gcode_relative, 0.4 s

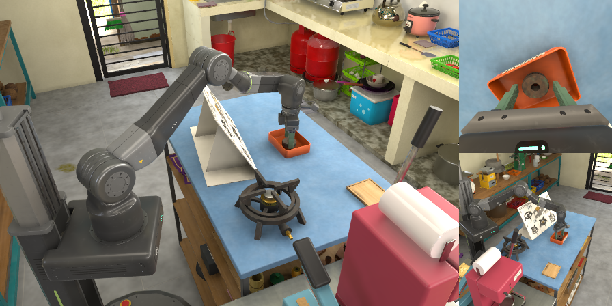R 640 430 32, 0 0 -100, -2 -100 0, 72. Base. Camera 374 -816 839, 2 82 -57, 100 -5 -3

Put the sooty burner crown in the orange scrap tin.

G91 G1 X-6.5 Y-5.5 Z56.7
